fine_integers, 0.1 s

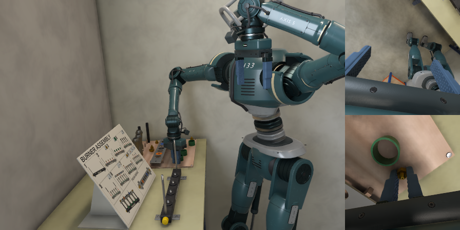R 293 -327 14, 0 0 -100, -52 86 0, 16. L 290 308 475, 1 0 -100, 0 -100 0, 110. Base. Camera 842 1045 615, -36 -90 -24, -92 39 -8
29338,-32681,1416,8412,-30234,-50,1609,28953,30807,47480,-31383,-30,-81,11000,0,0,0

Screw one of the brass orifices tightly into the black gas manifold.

29336,-32680,1819,8405,-30240,-44,46,28973,30786,47493,-31383,-29,-81,11000,0,0,0
